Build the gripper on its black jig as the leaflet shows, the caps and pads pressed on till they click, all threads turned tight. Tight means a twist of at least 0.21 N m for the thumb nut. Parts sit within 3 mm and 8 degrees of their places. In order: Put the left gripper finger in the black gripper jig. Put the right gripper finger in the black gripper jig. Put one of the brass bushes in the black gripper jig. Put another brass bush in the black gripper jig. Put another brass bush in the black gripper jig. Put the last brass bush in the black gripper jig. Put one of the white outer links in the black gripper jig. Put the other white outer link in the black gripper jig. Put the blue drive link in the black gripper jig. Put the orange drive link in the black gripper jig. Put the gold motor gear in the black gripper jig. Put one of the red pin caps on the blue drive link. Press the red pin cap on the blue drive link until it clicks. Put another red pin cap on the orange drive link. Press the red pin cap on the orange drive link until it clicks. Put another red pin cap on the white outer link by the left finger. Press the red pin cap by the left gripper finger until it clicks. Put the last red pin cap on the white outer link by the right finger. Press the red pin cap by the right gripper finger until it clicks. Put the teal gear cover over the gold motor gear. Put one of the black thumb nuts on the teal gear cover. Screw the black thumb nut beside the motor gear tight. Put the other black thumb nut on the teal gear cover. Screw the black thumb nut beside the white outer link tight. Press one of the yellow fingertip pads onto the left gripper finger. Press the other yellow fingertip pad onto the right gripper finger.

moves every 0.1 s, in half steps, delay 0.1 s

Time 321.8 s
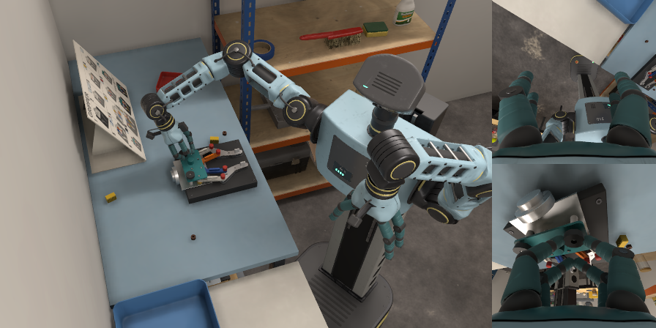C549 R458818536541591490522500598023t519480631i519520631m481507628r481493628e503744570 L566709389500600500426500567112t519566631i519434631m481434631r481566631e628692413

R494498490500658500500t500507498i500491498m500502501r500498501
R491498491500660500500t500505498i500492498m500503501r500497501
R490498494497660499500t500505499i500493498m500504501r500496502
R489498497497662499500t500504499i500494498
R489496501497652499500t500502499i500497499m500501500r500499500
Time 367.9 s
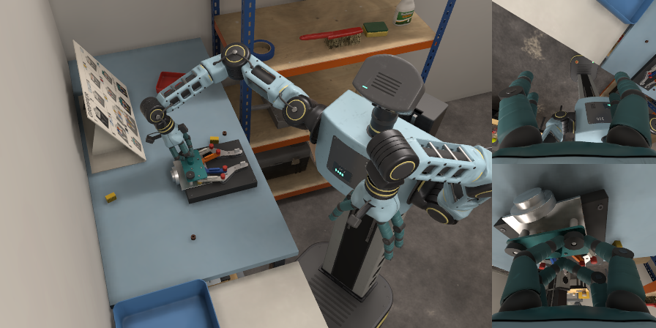C549 R458820537542591499502500600021t519481629i519518630m481490623r481483629e501746570 L565709389500600500426500567112t519566631i519434631m481434631r481566631e628692413

R503498494500578500500
R503498498500490500500t499530486i500461473
hold
Rt499531485i501461473
R505500502i501459472r500534479
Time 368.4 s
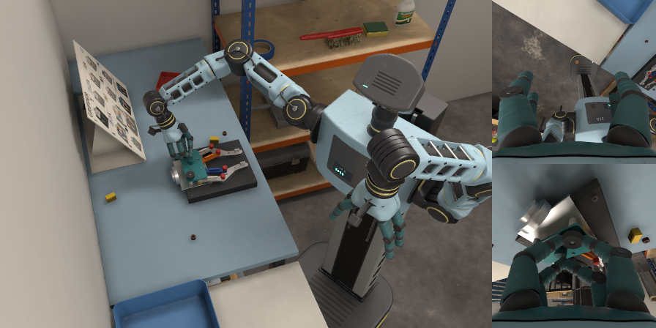C549 R458820536542590492517501599021t519480630i519518631m481490623r481483629e502746570 L565709389500600500426500567112t519566631i519434631m481434631r481566631e628692413

Rt499528486i501458471
Rt499522491i501466480m500482485r500527486
R507500501504500503500t500508497i500487495m500493495r500510496
Rt500499500i500501500m500501500r500499500
Rt500497500i500503500m500503500r500497500
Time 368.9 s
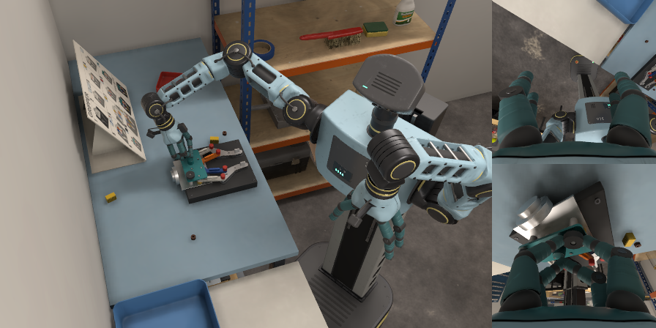C549 R458820537542590494514500599023t519479630i519518631m481491623r481482629e502746570 L565709389500600500426500567112t519566631i519434631m481434631r481566631e628692413

R507500501504496503500t499498501i500499500m500513508r500500502
R505500502501474502500t499498501i500499500r500500502
R505500504501452502500i500499500
R504502507503432501500r500502501
R501500506503428501500r500503501
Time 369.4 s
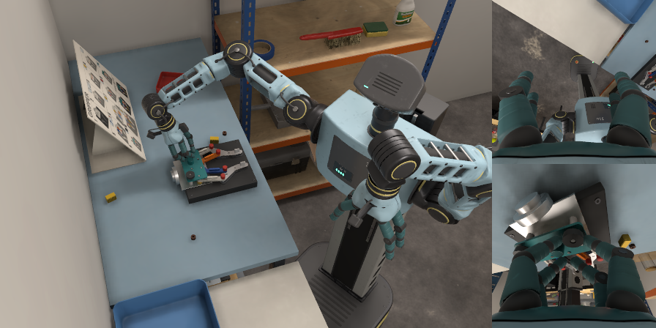C549 R458820537542591501499500600028t518476631i519520631m481503631r481481630e501746569 L566709389500600500426500567112t519566631i519434631m481434631r481566631e628692413

R502498503502446499500r500504500
Rr500504500
Rr500504500
Rr500504500
Rr500504500
